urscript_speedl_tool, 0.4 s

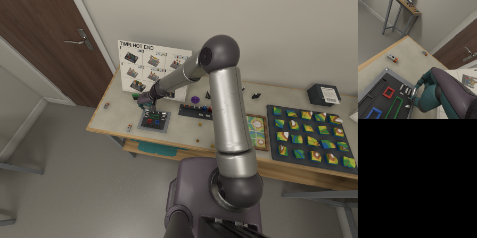R -186 744 458, -1 100 0, -98 -1 19, 10, tips 15 29 124, 16 62 125, 7 45 62, -10 43 56, -22 42 51. Base. Camera 791, 0 88 47, 100 0 0

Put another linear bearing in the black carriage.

speedl(in_tool([0.000, 0.000, 0.018, 0.00, 0.00, 0.00]), a=5)
rq_move(255)
set_thumb([0.000, 0.000, 0.000])
set_index([0.000, 0.000, 0.000])
set_middle([0.000, 0.000, 0.000])
set_ring([0.000, 0.000, 0.000])
set_little([0.000, 0.000, 0.000])
set_base([0.000, 0.000, 0.000])
